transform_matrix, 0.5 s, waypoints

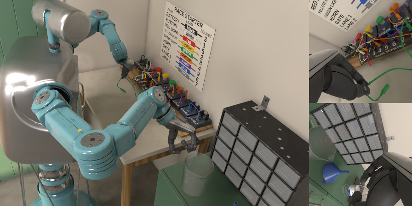R 477 -370 296, 4 -50 -87, 100 9 0, 12, tips 17 28 107, 17 66 108, 7 43 74. L 363 313 198, -17 14 -98, -63 -78 0, 0, tips 14 -40 125, 17 -53 126, 7 -45 63. Base. Camera 174 -1029 994, 22 79 -58, 98 -20 9
right matrix: -0.080 0.996 0.044 0.477 0.861 0.091 -0.500 -0.370 -0.502 -0.002 -0.865 0.296; gripper: 0.012; thumb: 0.017 0.028 0.107; index: 0.017 0.066 0.108; middle: 0.007 0.043 0.074
left matrix: 0.760 -0.627 -0.171 0.363 -0.611 -0.779 0.141 0.313 -0.222 -0.002 -0.975 0.198; gripper: 0.000; thumb: 0.014 -0.040 0.125; index: 0.017 -0.053 0.126; middle: 0.007 -0.045 0.063
base: 0.000 0.000 0.000

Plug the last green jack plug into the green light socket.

right matrix: -0.081 0.996 0.044 0.477 0.862 0.092 -0.499 -0.370 -0.501 -0.002 -0.865 0.296; index: 0.017 0.067 0.108
left matrix: 0.921 -0.301 -0.249 0.341 -0.291 -0.954 0.077 0.313 -0.260 0.002 -0.966 0.168; thumb: 0.017 -0.061 0.116; index: 0.020 -0.031 0.117; middle: 0.006 -0.045 0.063
